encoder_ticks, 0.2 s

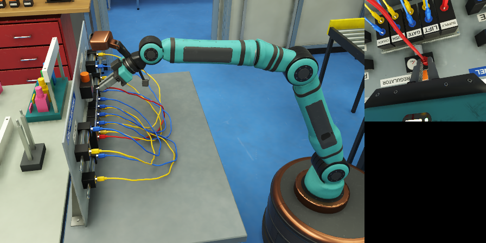R joints -11 21 64 6 39 -7, 1029 205 1130, 79 22 -57, -27 96 0, 14. Camera 617 1256 1803, 9 -79 -61, -99 -11 0
1922,2292,2778,2115,2495,1969,14

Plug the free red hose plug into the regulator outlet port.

1921,2306,2761,2114,2494,1970,0
